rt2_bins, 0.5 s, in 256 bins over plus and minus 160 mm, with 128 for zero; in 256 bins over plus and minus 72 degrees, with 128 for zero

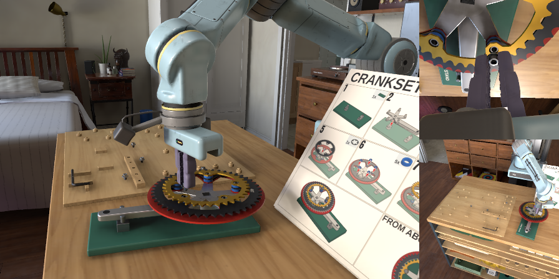R 670 206 934, -2 0 -100, -26 97 1, 9. Base. Camera 822 714 1156, -34 -89 -29, -93 35 1

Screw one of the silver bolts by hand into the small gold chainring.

0 129 128 127 128 128 130 231 128 128 128
